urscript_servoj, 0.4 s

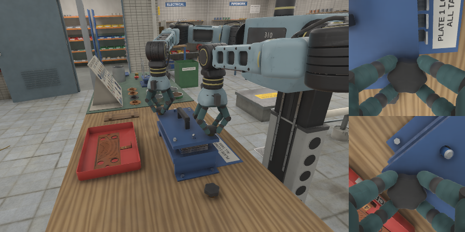R joints 96 32 -101 98 -86 81 102, 475 -100 990, 0 0 -100, -79 61 0, 19, tips 20 -17 129, 19 18 130, -19 18 130, -19 -17 130. L joints 93 45 -97 128 -92 85 -102, 354 115 990, 0 1 -100, -100 8 0, 19, tips 19 18 129, 19 -17 129, -19 -17 129, -19 18 130. Torso joints 746. Base. Camera 600 641 1291, -22 -89 -41, -97 25 -3
servoj([1.6801, 0.5647, -1.7707, 1.7034, -1.4979, 1.4164, 1.7856]) # right
rq_move(213) # right
set_thumb([0.020, -0.017, 0.129]) # right
set_index([0.019, 0.018, 0.130]) # right
set_middle([-0.019, 0.018, 0.130]) # right
set_ring([-0.019, -0.017, 0.130]) # right
servoj([1.6230, 0.7882, -1.7016, 2.2327, -1.6025, 1.4809, -1.7745]) # left
rq_move(212) # left
set_thumb([0.019, 0.018, 0.129]) # left
set_index([0.019, -0.017, 0.129]) # left
set_middle([-0.019, -0.017, 0.129]) # left
set_ring([-0.019, 0.018, 0.130]) # left
set_torso([0.746])
set_base([0.000, 0.000, 0.0000])

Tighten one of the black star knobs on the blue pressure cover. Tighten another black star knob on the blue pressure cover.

servoj([1.6846, 0.5599, -1.7813, 1.6999, -1.4944, 1.4101, 2.7877]) # right
rq_move(247) # right
set_thumb([0.019, -0.002, 0.123]) # right
set_index([0.019, -0.008, 0.117]) # right
set_middle([-0.019, -0.009, 0.117]) # right
set_ring([-0.019, 0.009, 0.117]) # right
servoj([1.6232, 0.7952, -1.7111, 2.2399, -1.6151, 1.4704, -2.7836]) # left
rq_move(246) # left
set_thumb([0.018, 0.003, 0.123]) # left
set_index([0.019, 0.008, 0.118]) # left
set_middle([-0.019, 0.007, 0.117]) # left
set_ring([-0.019, -0.008, 0.117]) # left
set_torso([0.749])
